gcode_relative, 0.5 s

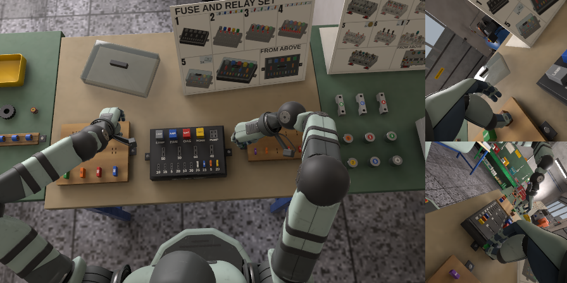R 452 -164 961, 0 7 -100, -1 100 7, 1, tips 12 31 105, 20 44 106, 5 45 106, -8 36 47. L 525 200 954, 1 -1 -100, -100 0 -1, 35, tips 13 -16 104, 20 -63 105, 5 -63 105, -8 -34 55. Base. Camera 159 -68 1897, 31 -1 -95, -4 -100 -1

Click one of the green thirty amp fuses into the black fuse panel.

T1 G91 G1 X-30.2 Y108.2 Z-1.9 A-0.1 B0.0 C0.0 S0.0
T2 G91 G1 X8.2 Y89.8 Z-14.0 A0.0 B0.0 C0.0 S34.9
